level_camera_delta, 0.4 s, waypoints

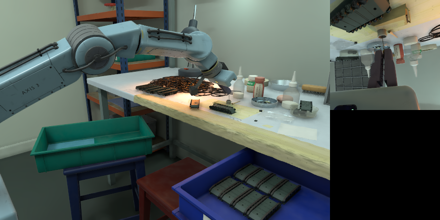R 210 202 814, 59 77 26, -43 2 90, 3. Base. Camera 1016, -1 32 95, 100 2 0

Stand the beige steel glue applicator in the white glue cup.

R500510500500500499497 B500500500
